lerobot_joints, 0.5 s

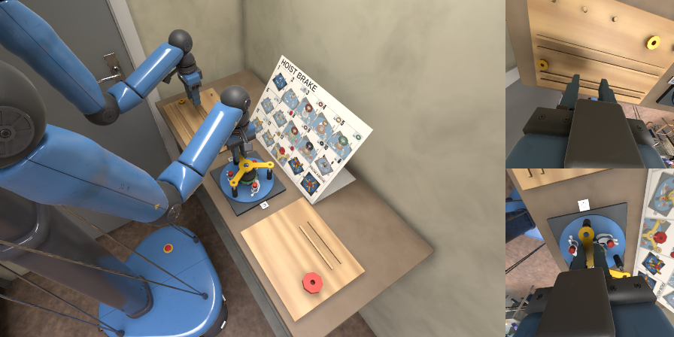R joints -28 12 95 0 -107 -62, 455 -12 103, 0 0 -100, 100 0 0, 17. L joints 17 4 106 0 -110 -13, 440 321 107, 0 -1 -100, 6 -100 1, 38. Torso joints 803. Base. Camera 210 -524 790, 30 52 -80, 86 -51 -1
{"right_j1.pos": -28.4, "right_j2.pos": 12.1, "right_j3.pos": 94.7, "right_j4.pos": 0.1, "right_j5.pos": -106.9, "right_j6.pos": -61.8, "right_grip.pos": 19, "left_j1.pos": 16.5, "left_j2.pos": 4.2, "left_j3.pos": 105.5, "left_j4.pos": 0.5, "left_j5.pos": -109.8, "left_j6.pos": -12.8, "left_grip.pos": 41, "t1.pos": 802.6, "forward.pos": 0.0, "left.pos": 0.0, "turn_left.pos": 0.0}

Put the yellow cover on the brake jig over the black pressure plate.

{"right_j1.pos": -28.4, "right_j2.pos": 12.1, "right_j3.pos": 94.6, "right_j4.pos": 0.0, "right_j5.pos": -106.7, "right_j6.pos": -61.8, "right_grip.pos": 10, "left_j1.pos": 32.2, "left_j2.pos": 7.8, "left_j3.pos": 98.2, "left_j4.pos": 0.0, "left_j5.pos": -105.9, "left_j6.pos": -27.8, "left_grip.pos": 41, "t1.pos": 802.6, "forward.pos": 0.0, "left.pos": -0.1, "turn_left.pos": 0.0}
